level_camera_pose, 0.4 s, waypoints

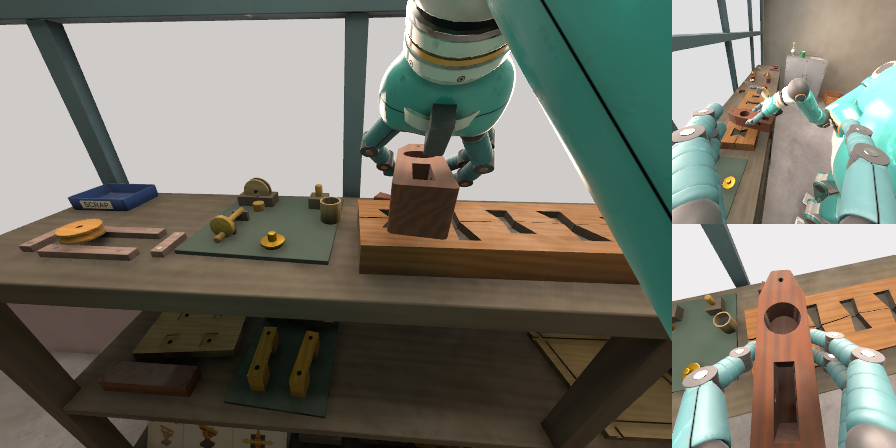R 99 76 281, 18 69 70, 97 1 -26, 49, tips 0 -34 145, 12 33 146, -12 33 146. L -190 -155 181, 97 22 -6, -5 -5 -100, 126, tips 0 75 145, 12 -74 147, -12 -74 147. Base. Head 33 28. Camera 223, 0 47 88, 100 0 0
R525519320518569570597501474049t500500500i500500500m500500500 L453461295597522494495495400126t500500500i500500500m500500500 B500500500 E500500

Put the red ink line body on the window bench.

R527523329519569570596502472035t500527491i500478494m500477494
